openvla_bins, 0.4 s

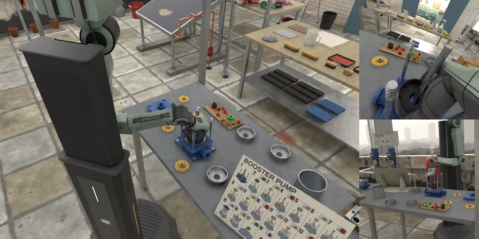R 84 68 1363, -12 58 81, 92 -24 30, 65, tips 20 0 149, 19 114 150, 8 54 76, -13 52 67. Base. Camera 1049, 0 -76 -65

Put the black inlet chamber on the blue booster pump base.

128 128 128 128 128 128 151 128 121 127 128 135 127 128 128 129 128 127 130 128 128 128
